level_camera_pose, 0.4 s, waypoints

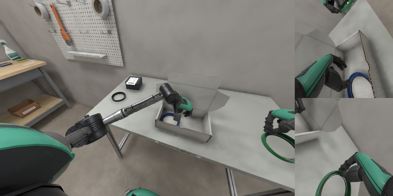R 485 368 218, 18 98 -1, 12 -1 99, 0, tips 14 41 125, 24 50 126, 7 52 124, -11 43 56, -22 42 51. L 176 434 366, -2 97 25, -100 0 -9, 38, tips 15 -20 125, 24 -74 126, 6 -73 125, -10 -41 65, -22 -40 59. Base. Camera 1357, -2 64 77, 100 3 0
R621592305518598499512499599000t500500500i500500500m500500500r500500500l500500500 L544609341498597525400500491038t500500500i500500500m500500500r500500500l500500500 B500500500

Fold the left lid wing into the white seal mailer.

R621592304518598498512499599000t511546470i493479489m497483490 L537593342506599512403508479038m500499500r500501500l501501501
